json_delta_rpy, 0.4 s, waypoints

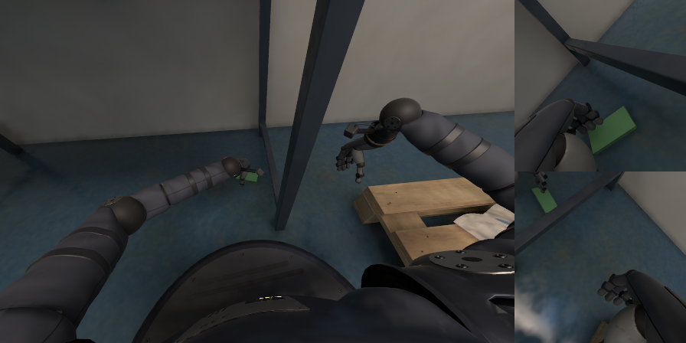R 403 -380 275, -43 0 -91, 91 0 -43, 72, tips 15 3 125, 21 90 125, 4 90 125, -13 91 122, -28 93 108. L 599 -54 81, 2 0 -100, -92 39 -2, 71, tips 15 -4 125, 21 -90 126, 4 -90 125, -12 -90 121, -27 -90 109. Base. Head -12 52. Camera 124 -15 720, 61 -12 -78, -20 -98 0

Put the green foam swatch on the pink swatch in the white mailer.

{"right": {"position": {"x": 0.0, "y": 0.0, "z": 0.3}, "grip": 0.76, "thumb": {"thumb_x": 0.0, "thumb_y": -0.3, "thumb_z": 0.0}, "index": {"index_x": 0.0, "index_y": 0.2, "index_z": 0.0}, "middle": {"middle_x": 0.0, "middle_y": 0.2, "middle_z": 0.0}, "ring": {"ring_x": 0.0, "ring_y": 0.2, "ring_z": 0.0}, "little": {"little_x": 0.1, "little_y": 0.0, "little_z": 0.1}}, "left": {"position": {"x": 54.8, "y": -22.0, "z": -15.9}, "rotation": {"roll": -0.2, "pitch": -0.5, "yaw": -0.1}, "thumb": {"thumb_x": 0.0, "thumb_y": -0.4, "thumb_z": 0.0}, "index": {"index_x": 0.0, "index_y": -0.2, "index_z": 0.0}, "middle": {"middle_x": 0.0, "middle_y": -0.2, "middle_z": 0.0}, "ring": {"ring_x": 0.0, "ring_y": 0.6, "ring_z": 0.0}, "little": {"little_x": -0.1, "little_y": -1.4, "little_z": -0.3}}}
